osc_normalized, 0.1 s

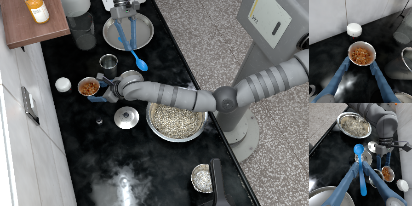R 581 -195 1036, 11 66 -74, 87 30 39, 11. L 770 -133 906, 46 -58 -67, -78 -63 0, 66. Camera 814 514 1941, -21 -42 -88, -91 42 1

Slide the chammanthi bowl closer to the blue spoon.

[0.138, -0.070, 0.027, -0.087, -0.122, -0.051, 0.89, 0.001, -0.024, 0.004, 0.000, 0.000, 0.000, -0.06]
